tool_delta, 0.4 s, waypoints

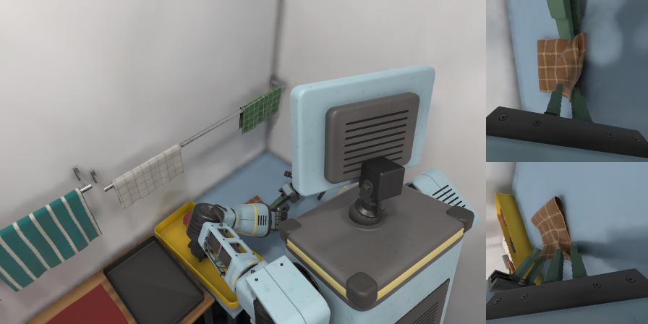R 162 1074 824, -69 68 -25, 54 71 45, 15. L 86 1068 753, -29 77 57, 35 64 -68, 17. Base. Camera 1099, 2 70 72, 100 -2 0

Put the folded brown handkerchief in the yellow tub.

R500501486499500500505 L500505485500499500505 B500500500
